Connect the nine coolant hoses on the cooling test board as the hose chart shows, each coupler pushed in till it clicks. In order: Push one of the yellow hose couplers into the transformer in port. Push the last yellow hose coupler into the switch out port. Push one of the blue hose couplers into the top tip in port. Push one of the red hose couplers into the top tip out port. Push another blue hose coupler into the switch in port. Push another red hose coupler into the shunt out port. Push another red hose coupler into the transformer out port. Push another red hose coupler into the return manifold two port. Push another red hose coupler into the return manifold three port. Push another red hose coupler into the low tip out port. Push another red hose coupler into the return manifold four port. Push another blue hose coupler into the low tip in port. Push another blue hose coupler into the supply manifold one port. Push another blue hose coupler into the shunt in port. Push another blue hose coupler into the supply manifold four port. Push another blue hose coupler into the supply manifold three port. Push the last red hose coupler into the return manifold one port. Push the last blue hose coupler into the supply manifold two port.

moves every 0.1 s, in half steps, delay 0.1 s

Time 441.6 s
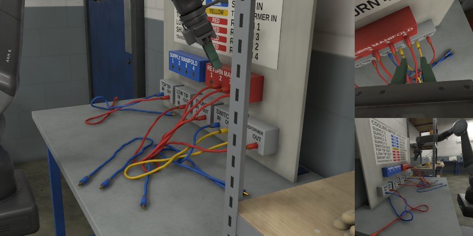C518 R525551522545589504509500400025e407491513

R423478465498574499500
R423488465500572500500
R425496468500572500500
R426500469498574499500
R426504469498574499500
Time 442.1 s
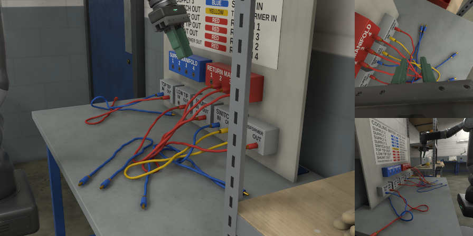C518 R504545513538589475444501417025e392486511

R425508468497572501500
R422524464499572502500
R422542464499570502500
R427568467499562502500
R434590472499550502500
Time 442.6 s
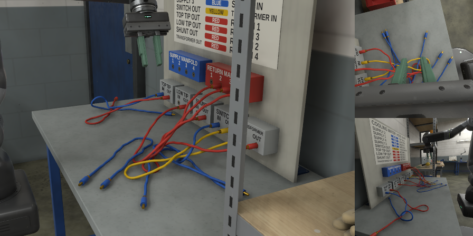C518 R483550504513588455404501472025e387486510

R445604476499536502500
R454608480500528500500
R456610480500524500500
R456610480500522500500
R458610481500522500500
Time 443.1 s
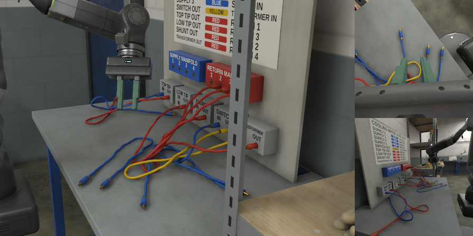C518 R469578497497588453400500508025e390486511

R460608482500522500500
R462604481500520500500
R466596482500518500500
R477574487500512500500
R488548491
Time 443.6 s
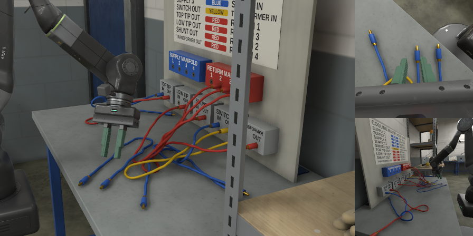C518 R458608492487588454404500527025e404490514

R495522496
hold
hold
hold
hold
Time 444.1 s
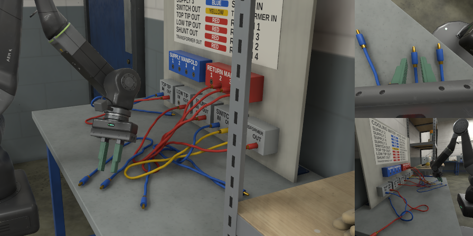C518 R457615490486588454404500529025e408491515

R500500500
R501500498
hold
R500500500
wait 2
R494506498503500499500
R490520492504500500500
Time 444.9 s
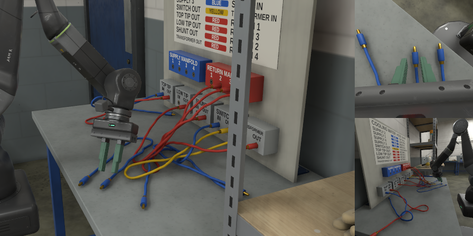C518 R457615490486588454404500529025e409491515

R491528490504500500500
R495530491
R496524494
R497514497
R499506497
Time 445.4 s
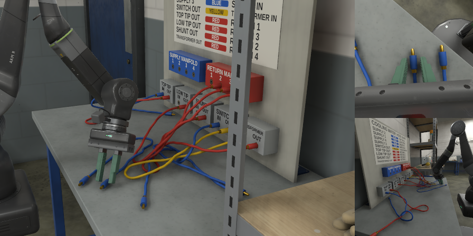C518 R456622488486589457404499529025e413493515

hold
hold
R499500502501500498475
hold
R498498499500500500500
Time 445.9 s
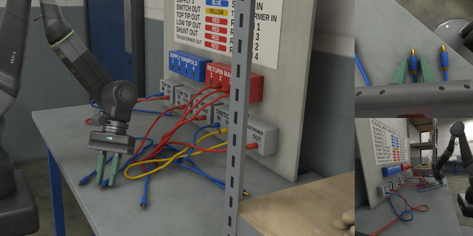C518 R456623488487589457404500529025e414493515

R498498499
hold
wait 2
R500488506500498500500
R502468516500494500500
R509458542500480500500
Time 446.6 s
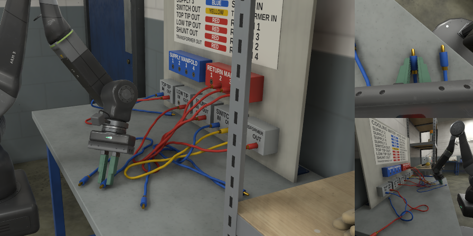C518 R456622488487589457404500529014e413493515

R516458573500460500500
R519468594500446500500
R520478602500442500500
R522484606500438500500
R524486607502436501500
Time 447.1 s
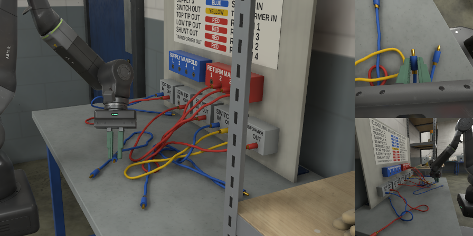C518 R460612509504589454400500490014e401490520

R522488606502436501500
R522488606502438501500
R524488608502438501500
R524488608502436501500
R524486607503436499500
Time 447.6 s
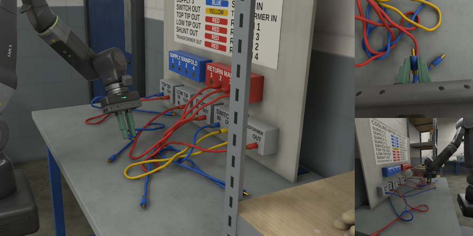C518 R467609539529589465424499435014e396490527

R522486606503436499500
R522486606502436501500
R522486606502438501500
R524486607502438501500
R522486606503436499500
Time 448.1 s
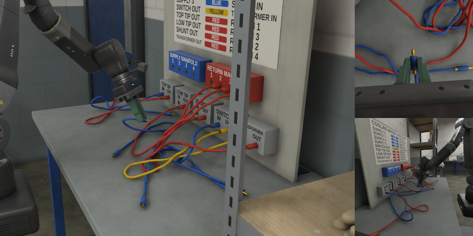C518 R474605568543589488475499403014e396491533

R524488607501438498500
R527488605500440500500
R534494599502444501500
R544502591502454501500
R548508569502470501500
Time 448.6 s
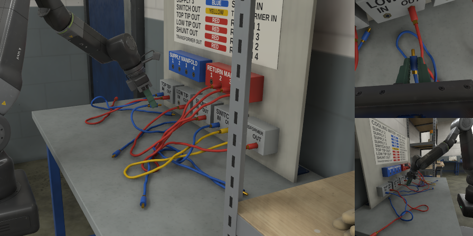C518 R482602598542589514533500406014e401495541

R543512543501486498500
R527508519501494498500
R511502504
hold
hold
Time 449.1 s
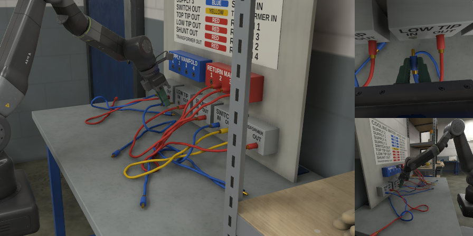C518 R491604609540589521547500412014e408501549

R498500499
hold
hold
R497498497
hold
hold
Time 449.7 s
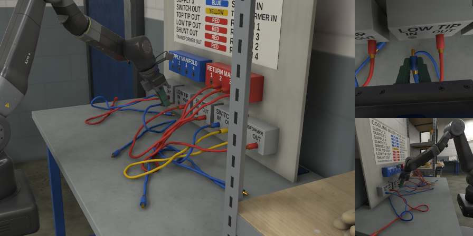C518 R491605609540589521547500412014e408501549

hold
R509500504499502502500
R518500509499500504500
R520500510
R520496508
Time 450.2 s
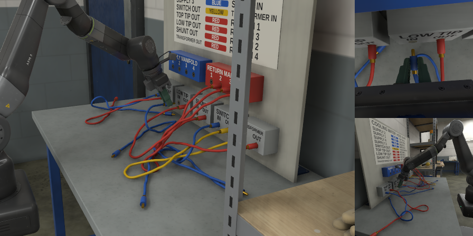C518 R494605610538590520547500412014e410502550

R524496510
R527498513
R528498516503502497500
R528498516504502495500
R514498508503500497500
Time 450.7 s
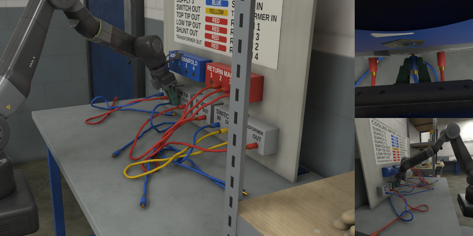C518 R499605613538590520546500411014e414505553

R496498499501500498500
R494498498501500498500
R494498498
hold
hold
R496498499500500500512
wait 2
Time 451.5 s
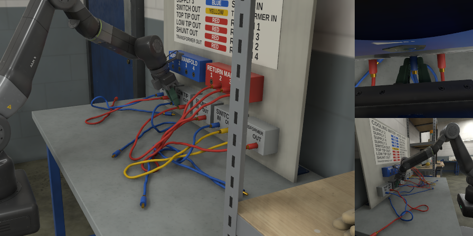C518 R499605613539590519546499411014e414505553

hold
hold
hold
R492486493502502501500
R483466484502504501500
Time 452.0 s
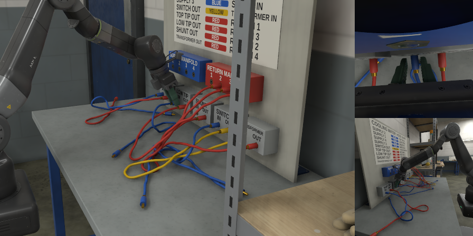C518 R499604613538590520546500411026e413505553

R470458467500520500500
R460464443500546500500
R454476426501566498500
R455488419499574497500
R457498418499576497500
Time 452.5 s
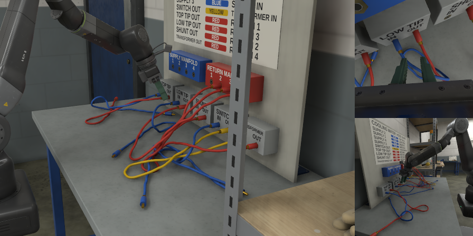C518 R489596599544590504509500400026e404498545

R460500417499576497500
R458498417498578499500
R457500418498578499500
R457500418498578499500
R455500418498578499500
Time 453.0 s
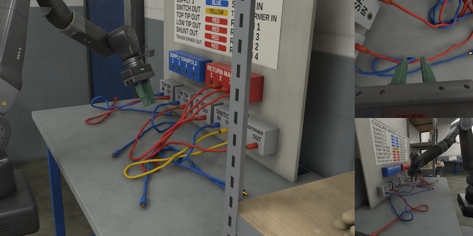C518 R477596577537589473440500420026e399495541

R455502418498576499500
R457506418498576499500
R457514418497578501500
R455526418497578501500
R456542420497576501500
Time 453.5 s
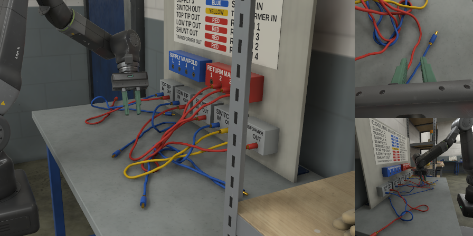C518 R465598555509588454402501482026e400493537

R459560424497572501500
R468566440497554501500
R479558461499530502500
R488536480500514500500
R497514492
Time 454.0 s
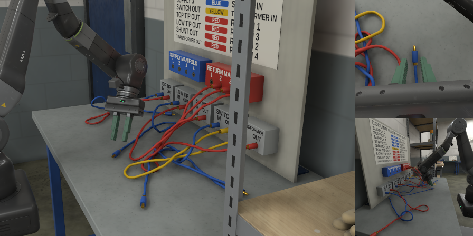C518 R457614539485587454405500531026e408496537

hold
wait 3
R494512493504500500500
R492526488507498499500
R492530488505498498500
R495528491
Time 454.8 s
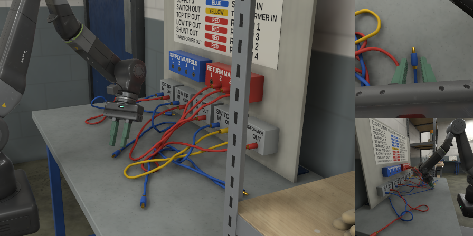C518 R456618538485589456405500531026e410497537

R498520495
R498512495
hold
hold
hold
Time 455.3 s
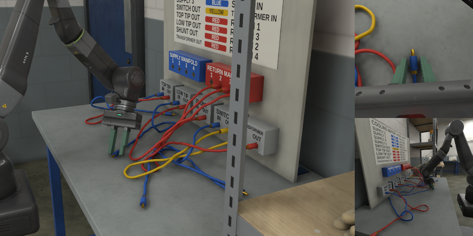C518 R455623536486589457405500531026e412498538

R498500499500500500475
hold
hold
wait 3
R500494500
R503476510500496500500
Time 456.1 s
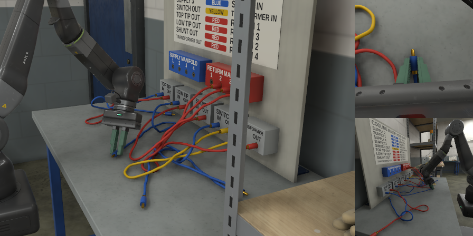C518 R455623536486589457405500531014e412498538

R504454521500486500500
R510438545500462500500
R517432571500440500500
R521438584500430500500
R522444586502426501500
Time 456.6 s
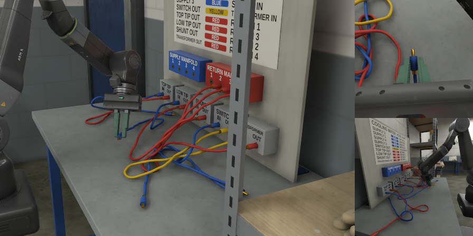C518 R458610547498589454400500504014e403494537

R522446586502424501500
R520448585501424498500
R520450585501424498500
R522448584502422501500
R522446584502422501500
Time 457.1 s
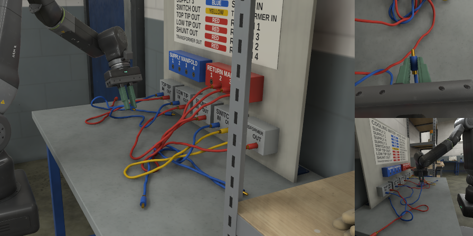C518 R464595571529589465423500436014e394492537

R520448585502424501500
R522448586500424500500
R522448584500424500500
R524448587502422501500
R525450588503424499500
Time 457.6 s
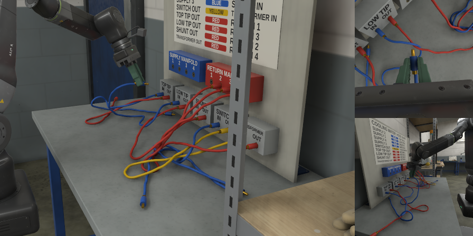C518 R471581595544589493487499401014e391491536

R537460586503430499500
R548472584500438500500
R550492563500460500500
R542506536500484500500
R523506513
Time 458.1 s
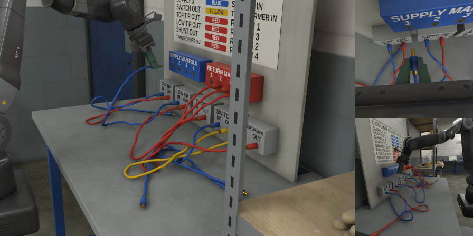C518 R482572618540589520545500410014e397495542

hold
hold
hold
hold
R501498496
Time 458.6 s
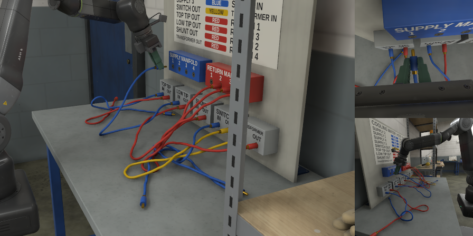C518 R485573620540589520546500411014e399496545

R500496496
hold
hold
hold
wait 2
R509496504503500497500
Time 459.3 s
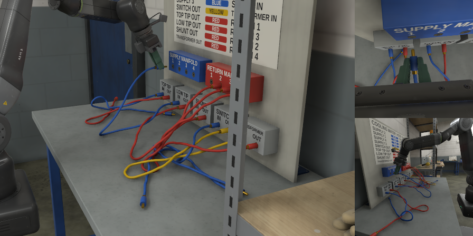C518 R485573620540589520546500411014e399496545

R520496510505500493500
R522496511
R520496508501500496500
R522498509
R525498512
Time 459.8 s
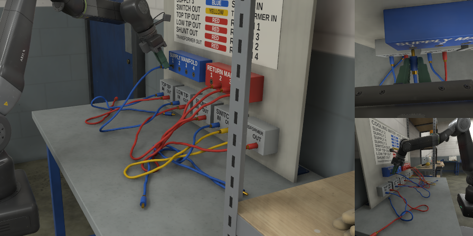C518 R491573623543587522546500411014e402498547

R532496517503500497500
R541498521506498491500
R528498516506498491500
R506500500503500499500
R498496495
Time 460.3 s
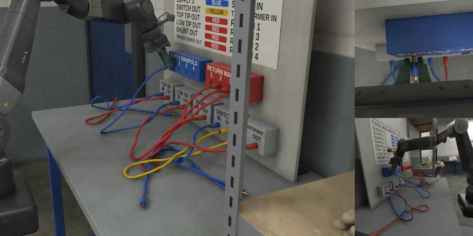C518 R493573625543588522547500412014e404500549

hold
R499498497
hold
hold
hold
hold
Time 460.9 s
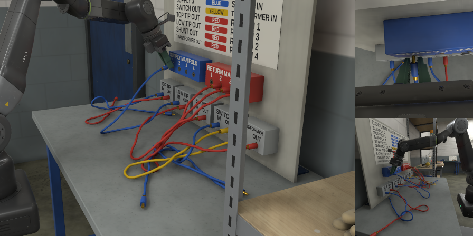C518 R494573624543587523546500411014e404499549

hold
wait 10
R497498497
R483498489
R472498484
R479496487
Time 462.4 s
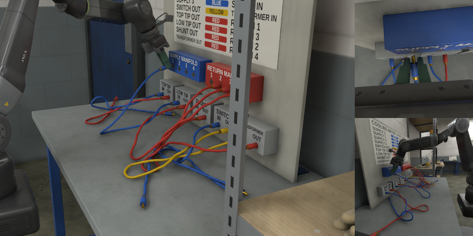C518 R491573623543587523547500411014e403498547

R491496494
hold
hold
R499498497
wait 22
R501498498496502505500
R504502500484504528500
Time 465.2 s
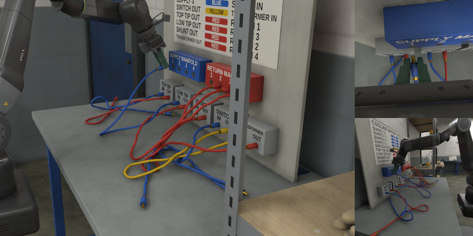C518 R489573622543587523547500411014e401497546

R508506501474504548500
R517506507481502536500
R522500509494500515500
R513496505
hold
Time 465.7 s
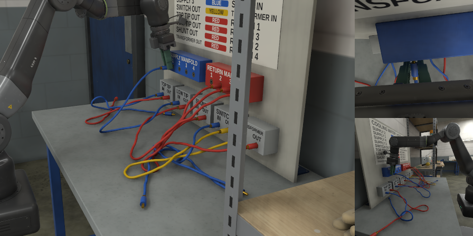C518 R493574624520598509544500410014e413507556

hold
R499498497
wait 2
R501498498
hold
R503498499
hold
R503500499
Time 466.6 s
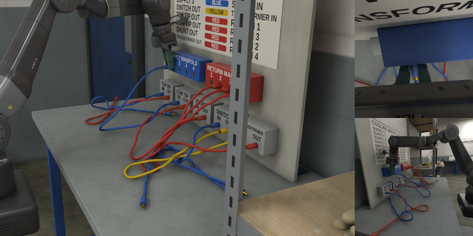C518 R494574624519598510545500411014e414508557

hold
R503500499
hold
hold
R503500499
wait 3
R502500501
R504498501
R504498500
R503498497
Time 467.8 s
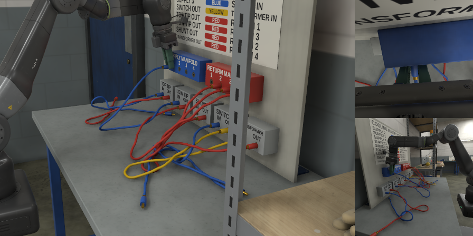C518 R494574624519598509545500411014e414509558

hold
R505500498
hold
R506500496
R505502498
R505504498
R503504499
hold
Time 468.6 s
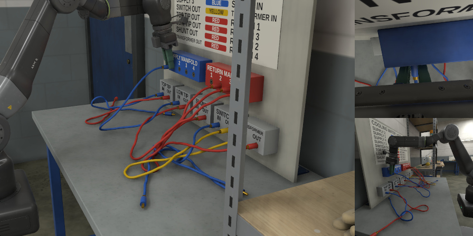C518 R494574624519598510545500411014e414508557

R504504501
R503504503
hold
R501502503
R503500503
hold
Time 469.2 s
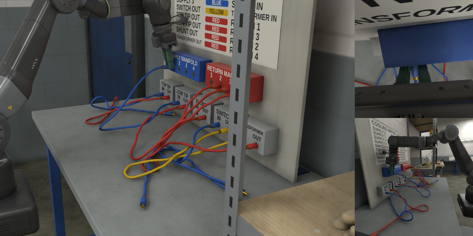C518 R494574624519598509544500410014e414509558

R501498503
R501496503
R504496501
hold
R504494500
R503494497
hold
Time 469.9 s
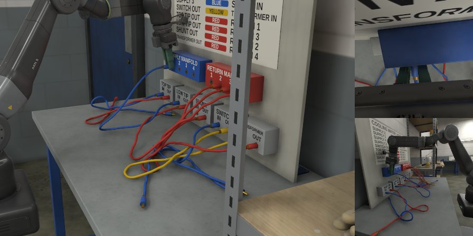C518 R494574624519598509545500411014e414509558

R506494496
R507496494
hold
R507498494
R507500492
R507502492
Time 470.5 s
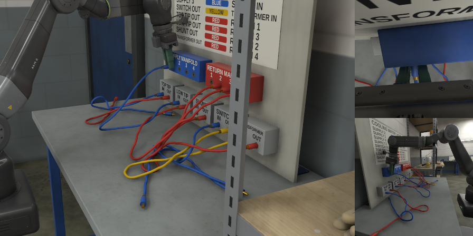C518 R494574624518598510545501411014e414508557

hold
R507504494
R507508494
hold
R506504496
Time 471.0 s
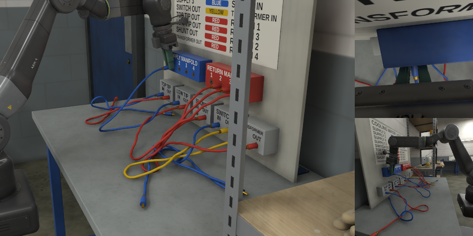C518 R494574624519598511545501411014e414508557

R505500498
R504498500
R504496501
R503496503
R503492503
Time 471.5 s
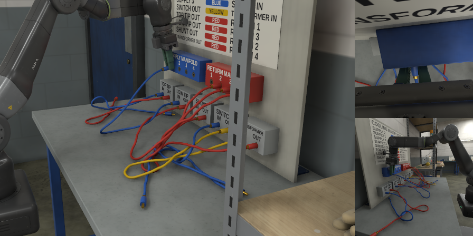C518 R494574624518598509545500411014e414509558

R502490505
R500488506
R499486508
R499482508
R500484504
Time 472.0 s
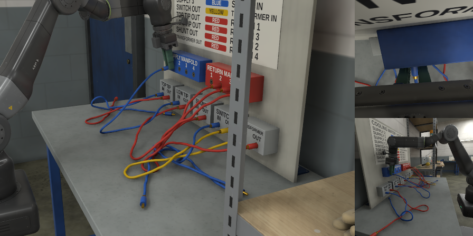C518 R494574624518598508544499410014e414509558

R503488503500498494500
R504492500499498493500
R503496499498500495500
R503498497
R503500497499500497500
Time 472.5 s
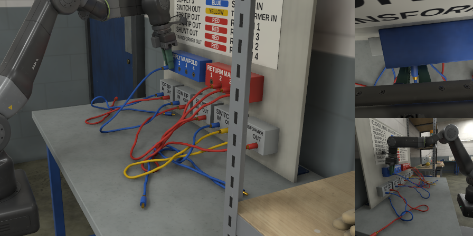C518 R494574624521598506544496411013e414509559

R505500498499500497500
hold
R503500497
hold
R505498498
R506496496
hold
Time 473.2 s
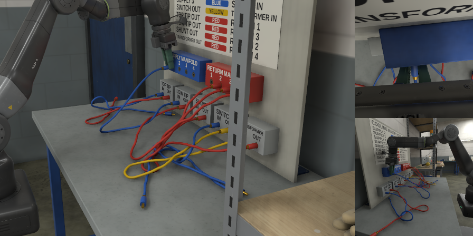C518 R494574624521598505545495411013e414509559

R507496494
R507494492
R508492490
R509492488
R510492487
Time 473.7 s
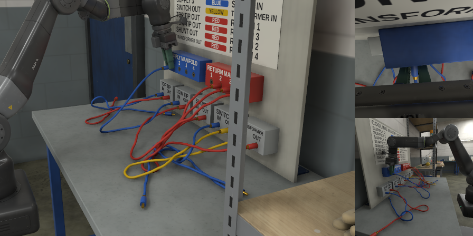C518 R494574624521598506545496411013e414509559

R508492490501502498500
R506494496500500500500
R505496498502500501500
R506496500502500501500
hold
